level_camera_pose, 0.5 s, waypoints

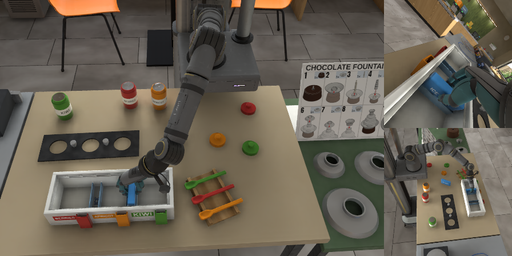R -158 908 509, -6 100 -2, -100 -6 -4, 16, tips 12 25 105, 18 53 105, 3 54 105. Base. Camera 962, 2 77 64, 100 -2 0
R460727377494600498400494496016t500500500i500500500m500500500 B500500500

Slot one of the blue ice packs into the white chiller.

R460728377501600499400501495001t501516495i499489497m500495498
